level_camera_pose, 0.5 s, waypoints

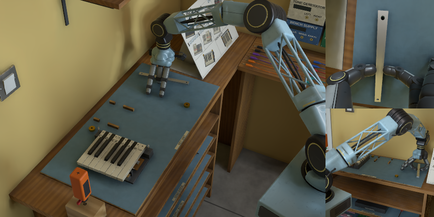R 1 1210 1557, 0 100 0, -31 0 -95, 14, tips 0 -20 157, 30 123 158, 0 17 159, -30 123 159. Camera 1223, 0 67 75, 100 0 0
R500803639500600500469500405014t500500500i500500500m500500500r500500500

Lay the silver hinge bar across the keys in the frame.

R500803639500600500469500405000t500504499i500488510m500497499r500488509
